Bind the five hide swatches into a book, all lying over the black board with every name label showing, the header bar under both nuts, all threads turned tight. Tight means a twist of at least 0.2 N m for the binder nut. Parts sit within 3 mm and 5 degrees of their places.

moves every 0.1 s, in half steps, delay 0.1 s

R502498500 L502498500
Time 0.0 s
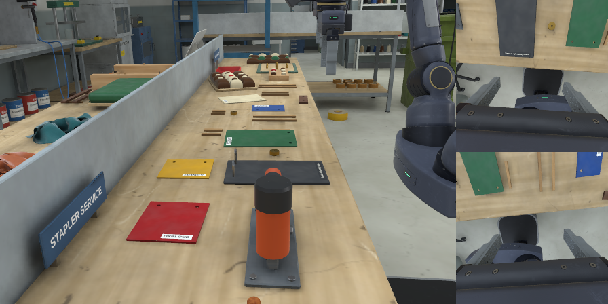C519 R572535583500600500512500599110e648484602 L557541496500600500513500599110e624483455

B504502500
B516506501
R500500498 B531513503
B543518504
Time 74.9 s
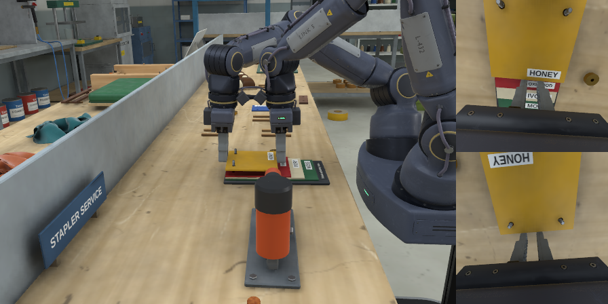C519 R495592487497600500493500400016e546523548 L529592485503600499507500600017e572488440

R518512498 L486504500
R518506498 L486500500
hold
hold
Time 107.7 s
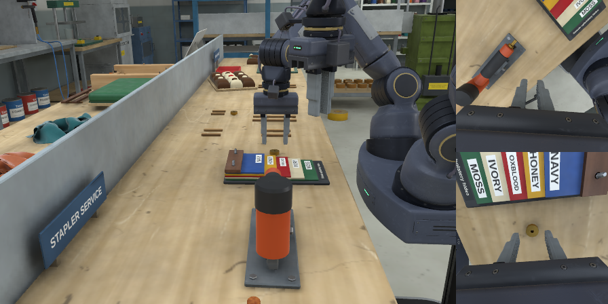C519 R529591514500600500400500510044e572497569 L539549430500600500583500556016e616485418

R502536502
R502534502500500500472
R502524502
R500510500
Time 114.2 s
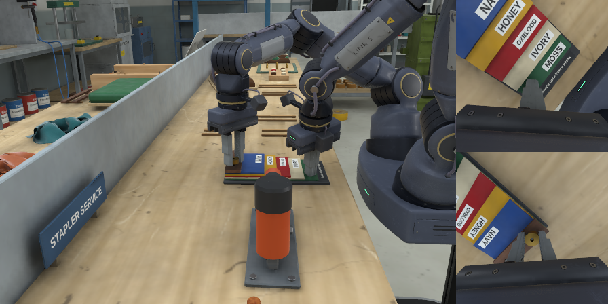C519 R501589475500600500413500451023e548520536 L545595472502597526587486546000e590484424

R502502500498628500500
R502502500498628500500e510488492
R502500502500626500500
R502500502500626500500
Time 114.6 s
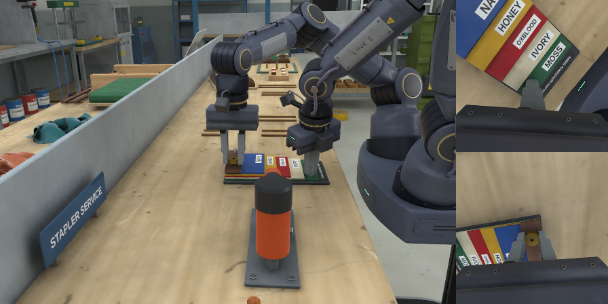C519 R501589475500600500407500537023e551517534 L545595472502597526587486546000e590484424

R502500502500626500500
R502500502500626500500
R504500502500626500500
R504500502500628500500
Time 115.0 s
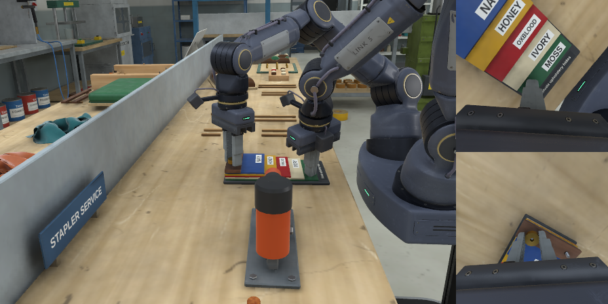C519 R501589475500600500471500596023e554513530 L545595472502597526587485546000e590484424

R504500502500626500500e512490486
R504500502500624500500
R504500502500626500500
R504500502500626500500
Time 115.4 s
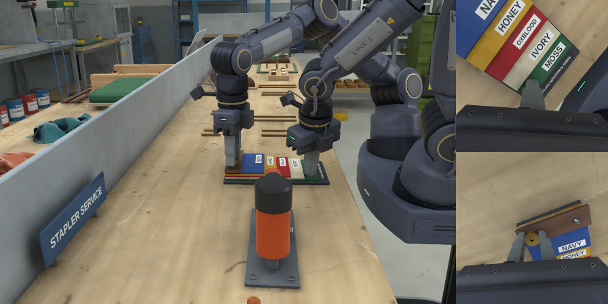C519 R501589475500600500556500583023e557511527 L545595472502597526587485546000e590484424

R504500502500626500500
R504500500500624500500
R504500500500626500500
R504500500500628500511
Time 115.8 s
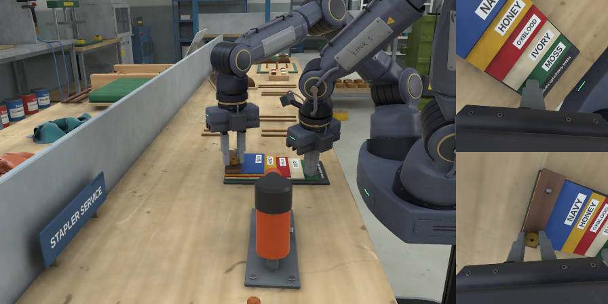C519 R501589475500600500600500508023e561509522 L545595472502597526587485546000e590484424

R504500500500624500500
R504500500500618500500
R504500500500578500500
R502498502500534502500
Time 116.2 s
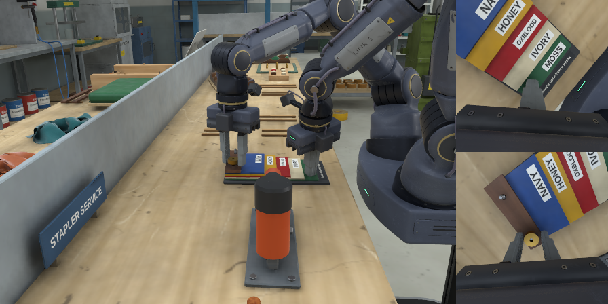C519 R502589475501600500573500432034e564508517 L545595472502597526587486546000e590484424

R500498502
hold
hold
hold
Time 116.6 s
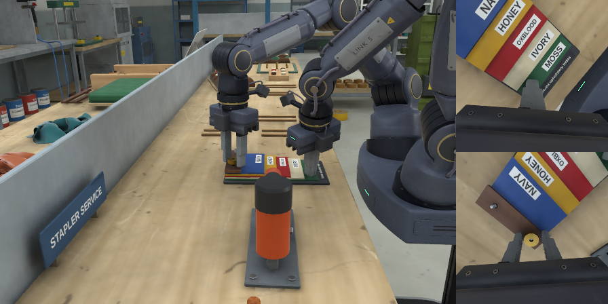C519 R502589475500600500568500427034e564508517 L545595472502597526587486546000e590484424

R502498502500450500500
R502498502500400500500
R500498502500374500500
R500498500500372500500
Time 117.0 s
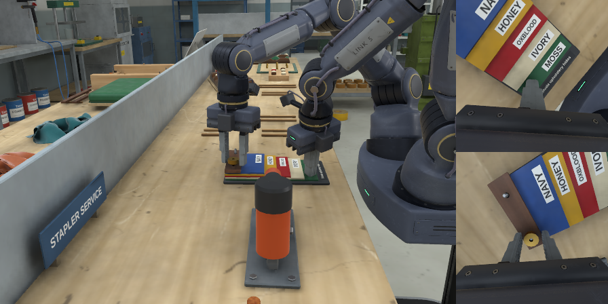C519 R502589475500600500597500474034e562508520 L545595472502597526587486546000e590484424

R500498502500374500500
R500498500500374500500
R502500500500376500500
R502500500500374500500
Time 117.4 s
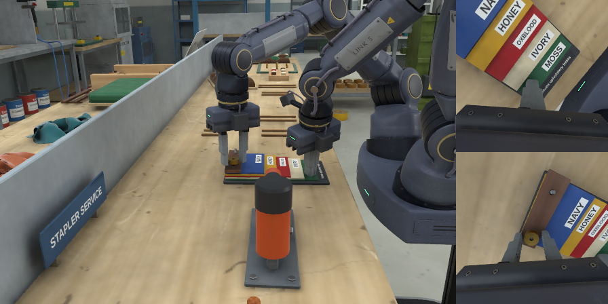C519 R501589475500600500580500559034e559510524 L545595472502597526587486546000e590484424

R502500502500376498500
R500498502500372498500e478516524
R502498500500376500500
R502498500500376500500
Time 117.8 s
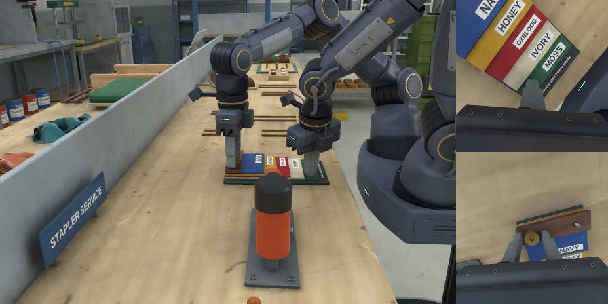C519 R501589475500600500504500600034e555512529 L545595472502597526587485546000e590484424

R502500500500376500500
R502500500500374500500
R502500500500376500500
R504500500500376500500e484518518
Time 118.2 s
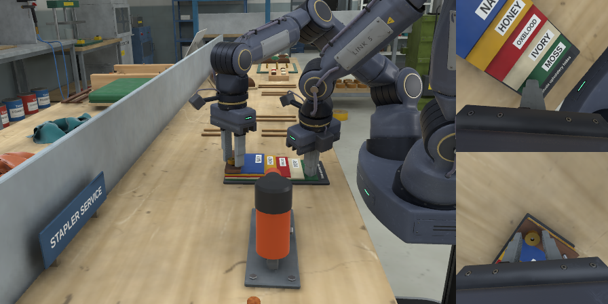C519 R501589475500600500425500567034e552515532 L545595472502597526587486546000e590484424

R502500502500376500500
R502498502500374500500
R502498500500374500500
R502498500500374500500
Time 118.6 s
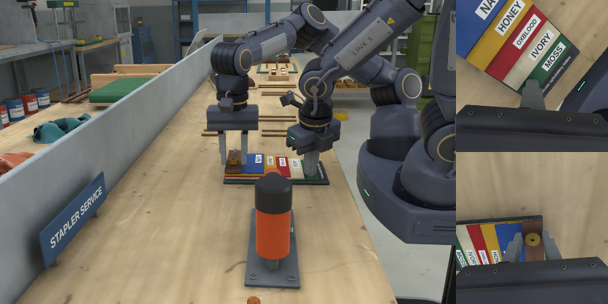C519 R501589475500600500401500485034e550518535 L545595472502597526587486546000e590485424

R502500502500374500500
R502498502500376500500e486518516
R502500502500374500500
R502500502500374500478
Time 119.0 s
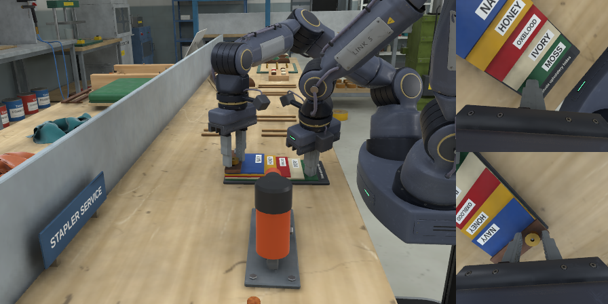C519 R501589475500600500449500414034e547522538 L545595472502597526587486546000e590484424

R504500502500376500500
R502498500498396500500
R500498500498476500500
R500498500500560500500e504496496
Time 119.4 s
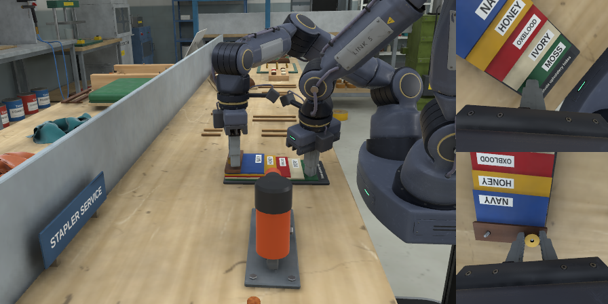C519 R502589475500600500509500400025e546524539 L545595472502597526587486546000e590484424

R500498500500612502500
R500498500500624502500
R500498500500626500500
R500498502500626500500
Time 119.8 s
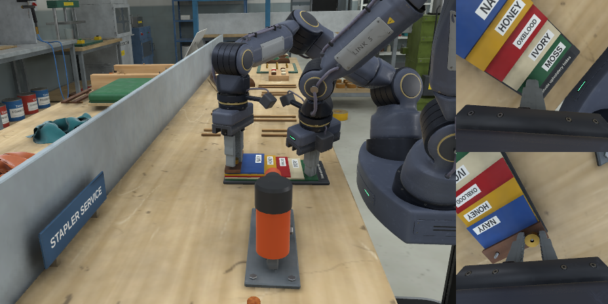C519 R502589475500600500433500426025e548521537 L545595472502597526587486546000e590484424

R500498502500624500500e510488492
R502498504500624500500
R502498504500626500500
R502498504502626500500
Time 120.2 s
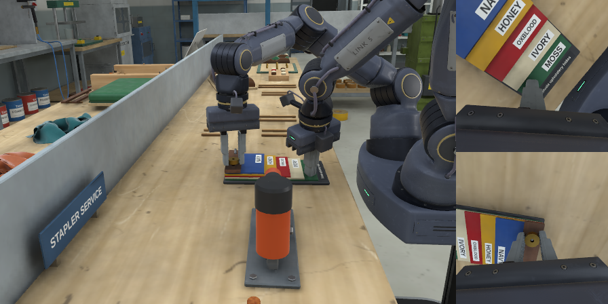C519 R501589474500600499400500504025e550518535 L545595472502596526587485546000e590485424

R504498504502628500500
R504498504500624500500
R506498504500626500500e510488488
R506498504500626498500
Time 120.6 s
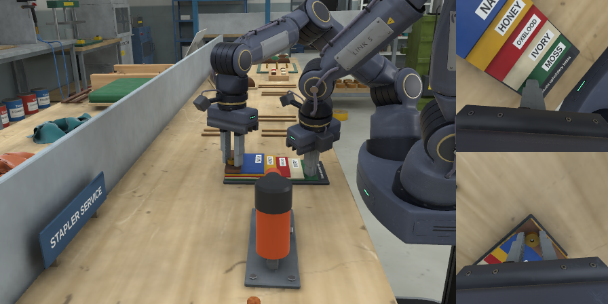C519 R501589475499600499442500581025e553514532 L545595472502596526587485546000e590484424

R506498504500624498500
R508500502500626498500
R508500502500626498500
R508500502500626498500
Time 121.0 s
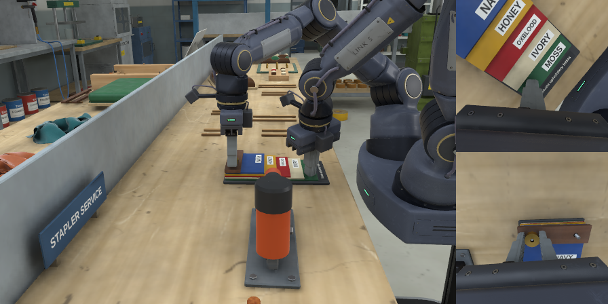C519 R501589475499600500526500596025e556512528 L545595472502597526587486546000e590484424

R508500500500624498500
R508500500500626498500
R508500498498626498500
R508500498498626500500
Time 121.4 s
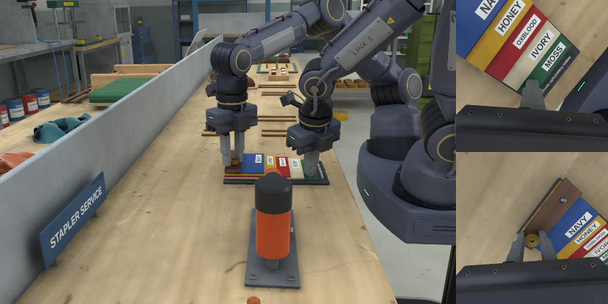C519 R501589476500600500591500541025e559510524 L545595472502597526587486546000e590484424

R506500498500626500500e516494480
R506500498500626500510
R506500496498626500500
R504500496498616500500
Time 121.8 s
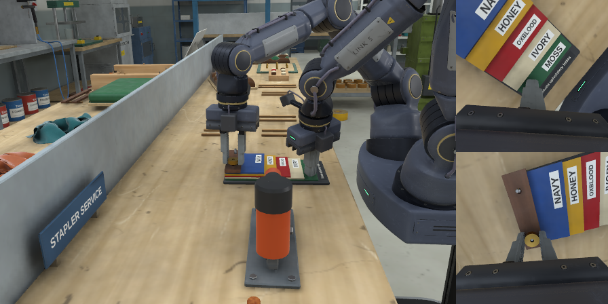C519 R501589476500600500594500465025e562509521 L545595472502597526587486546000e590484424

R502498498500578500500
R502498502500532500500
R502498502500506500500
hold
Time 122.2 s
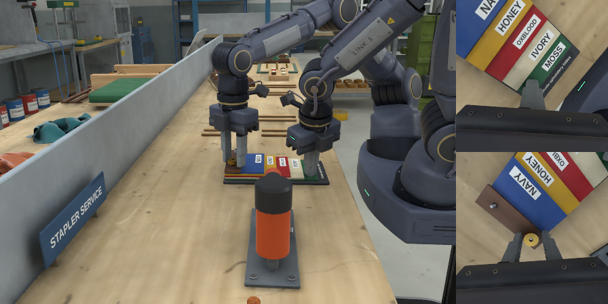C519 R502589475500600500569500427035e564508517 L545595472502597526587486546000e590484424

hold
hold
R502498502500450500500
R502498502500400500500
R500498504500374500500
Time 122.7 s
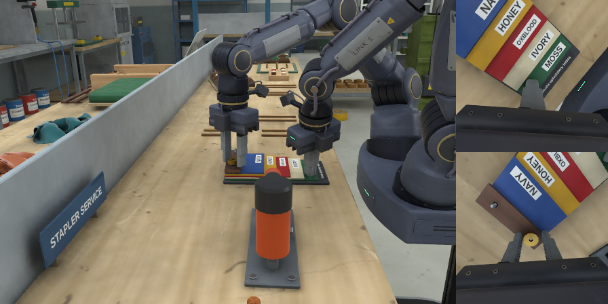C519 R502589475500600500583500444035e563508519 L545595472502596526587486546000e590484424

R500500502500376500500
R500500500500376500500
R500498500500374500500e478510526
R500498500500374500500
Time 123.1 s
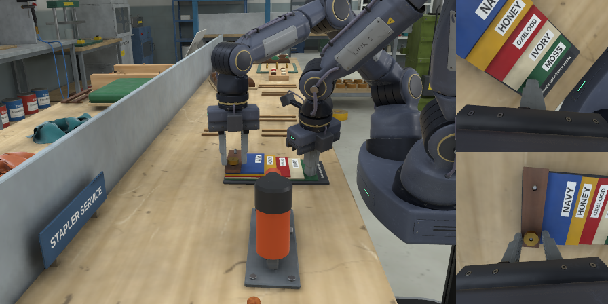C519 R501589475500600500596500528035e559510523 L545595472502597526587486546000e590484424

R500500502500372500500
R502500500500374500500
R502500500500376500500
R502498500500374500500
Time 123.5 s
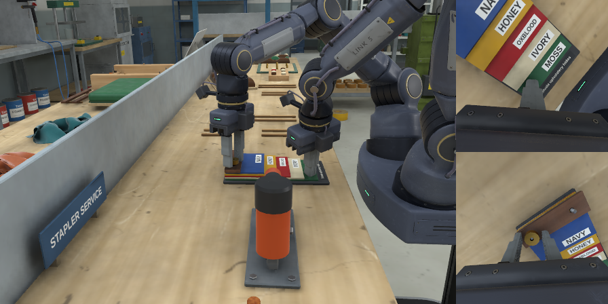C519 R501589475500600500538500593035e556512528 L545595472502597526587486546000e590484424

R502498500500374500500
R502498502500372500500
R502500502500372500500e482516520
R502500500500376500500
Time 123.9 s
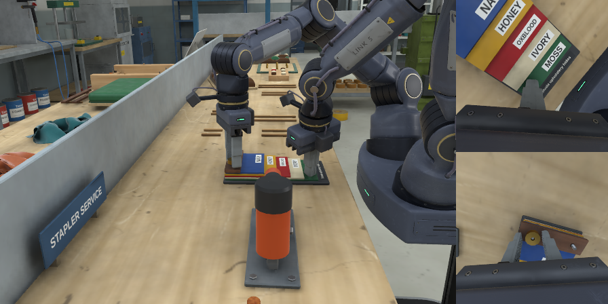C519 R501589475500600500451500587035e553514532 L545595472502597526587486546000e590484424

R502500500500376500500
R504498500500374500500
R502498502500374500500
R502498500500376500500e484520514
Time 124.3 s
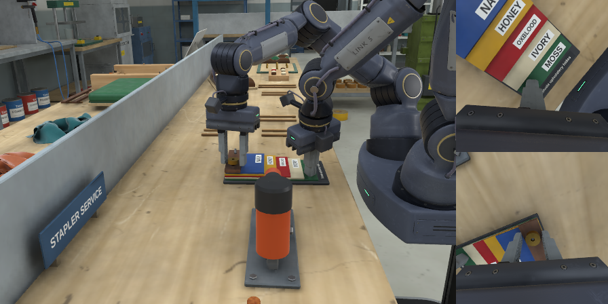C519 R502589475500600500401500517035e550517535 L545595472502597526587486546000e590484424

R502500502500376500500
R504500502500374500500
R504498502500374502500
R502498500500372502500
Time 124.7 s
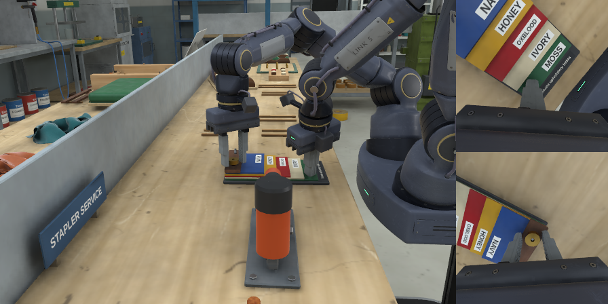C519 R502589475501600500425500434035e548521538 L545595472502597526587486546000e590484424

R500500502500376500478
R500500502500378500500e486522510
R502500502500396500500
R502498500500472500500
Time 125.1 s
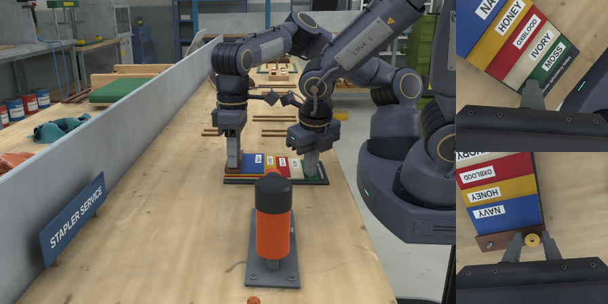C519 R502589475500600500501500400035e545524540 L545595472502597526587486546000e590485424

R502498500500562500500
R502498500500612500500
R500498500500626500500
R500498500500626500500e510486490
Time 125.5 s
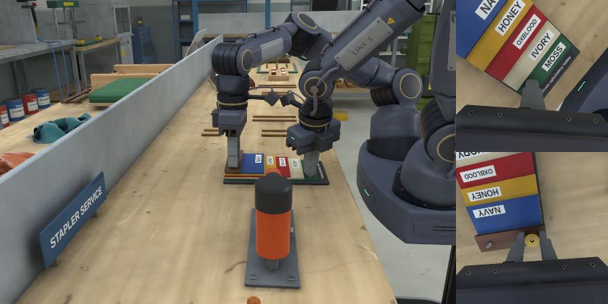C519 R502589475500600500461500408025e547522538 L545595472502597526587486546000e590485424

R502498502500626500500
R502498502500628500500
R502498502500628500500
R502498504500626500500e512486490
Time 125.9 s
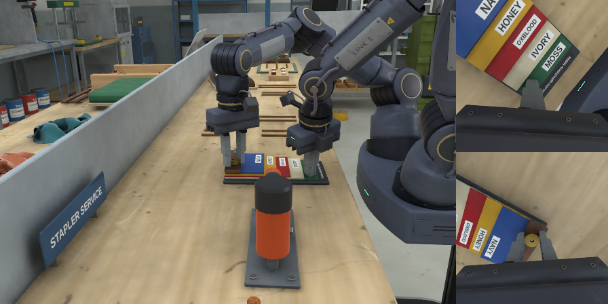C519 R501589475500600499404500472025e550518536 L545595472502596526587486546000e590484424

R502498504502624500500
R504498504502626500500
R504498504500628500500
R506498504500626500500
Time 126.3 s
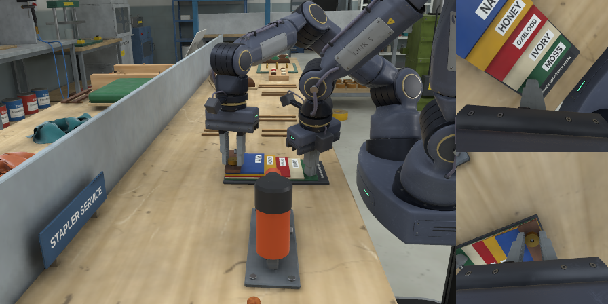C519 R501589475499600500418500557025e552515533 L545595472502596526587486546000e590485424

R506498504500628498500e512488486
R506498502500626498500
R502498500500626500500
R504498500500624500500
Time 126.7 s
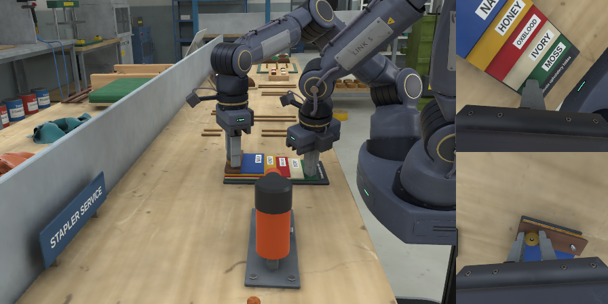C519 R501589475500600500493500600023e555513529 L545595472502597526587486546000e590485424

R504498502500626500500
R504498502500626500500
R504498502500624500500
R504498502500624500500e514492484
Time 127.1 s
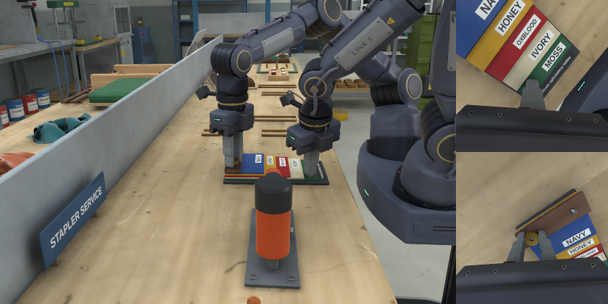C519 R501589475500600500573500568023e559510525 L545595472502597526587486546000e590485424

R504498502500624500500
R504498502500626500500
R506498502500628500511
R506498502500626500500
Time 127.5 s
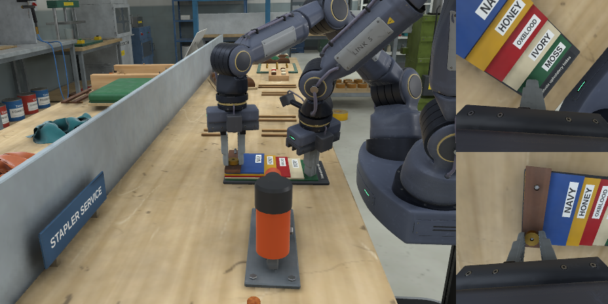C519 R501589475500600500599500487023e562509520 L545595472502596526587486546000e590484424

R506498502500618500500
R502498502500576502500
R500500500500530500500
hold
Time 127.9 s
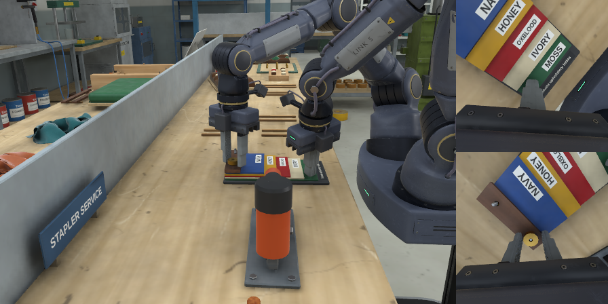C519 R502589475500600500569500428034e564508517 L545595472502596526587486546000e590484424

hold
hold
hold
R502498502500450500500
R502498502500402500500
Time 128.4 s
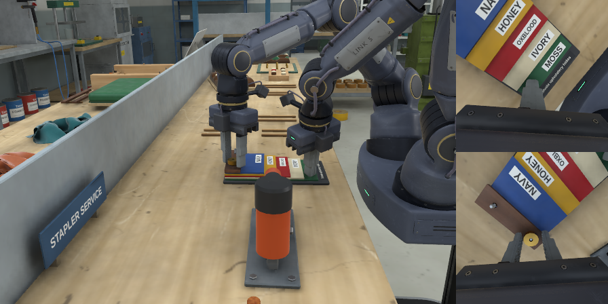C519 R502589475500600500571500429034e564509517 L545595472502597526587486546000e590484424

R500498504500378500500
R500498502500372500500
R500498502500372500500
R502498500498372500500
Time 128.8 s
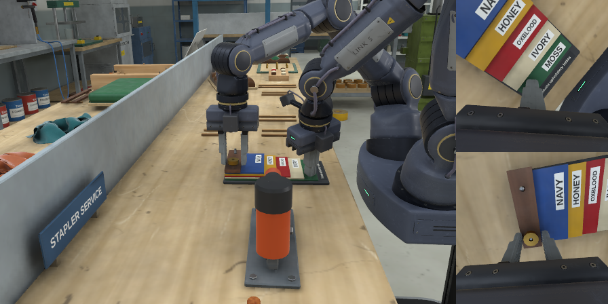C519 R501589475500600500600500507034e561509522 L545595472502597526587486546000e590484424

R502500500500374500500
R502500500500376500500
R502500500500374500500
R500498502500372500500
